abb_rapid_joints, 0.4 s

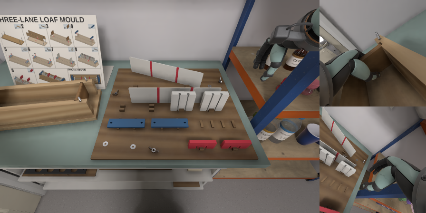R joints 101 89 -63 126 114 -104 104, 466 -254 251, 1 0 -100, 98 -18 1, 36, tips 12 15 104, 18 64 105, 3 64 105. L joints 58 87 -65 68 77 -85 137, 504 692 37, 19 15 -97, 15 -98 -12, 15, tips 13 -26 104, 18 -54 106, 3 -54 105. Torso joints 210. Base. Head 0 40. Camera 164 1 468, 65 0 -76, 0 -100 0
T_ROB_R: MoveAbsJ [101.0,89.3,-62.7,126.0,113.9,-103.9,104.3], vmax, fine, tool0;
T_ROB_R: g_MoveTo 36.4;
T_ROB_R: Set_thumb [12.5,14.7,104.2];
T_ROB_R: Set_index [18.3,63.6,105.4];
T_ROB_R: Set_middle [3.4,63.8,105.1];
T_ROB_L: MoveAbsJ [58.3,86.5,-64.6,68.4,76.7,-84.6,136.8], vmax, fine, tool0;
T_ROB_L: g_MoveTo 14.7;
T_ROB_L: Set_thumb [12.6,-26.3,104.3];
T_ROB_L: Set_index [17.5,-53.6,106.0];
T_ROB_L: Set_middle [2.6,-53.7,105.5];
Set_torso [209.8];
Set_base [0.0,0.0,0.0];
Set_head [0.0,40.1];

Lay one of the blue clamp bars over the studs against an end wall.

T_ROB_R: MoveAbsJ [100.8,89.2,-62.7,125.8,113.7,-103.9,104.1], vmax, fine, tool0;
T_ROB_R: g_MoveTo 36.5;
T_ROB_R: Set_thumb [12.4,14.8,104.2];
T_ROB_R: Set_middle [3.4,63.9,105.1];
T_ROB_L: MoveAbsJ [58.4,86.6,-64.4,68.3,76.8,-84.7,136.6], vmax, fine, tool0;
T_ROB_L: g_MoveTo 23.9;
T_ROB_L: Set_thumb [12.6,-21.3,104.3];
T_ROB_L: Set_index [17.5,-58.1,105.0];
T_ROB_L: Set_middle [3.6,-58.1,105.4];
Set_base [0.0,-0.1,0.0];
Set_head [-0.1,40.0];
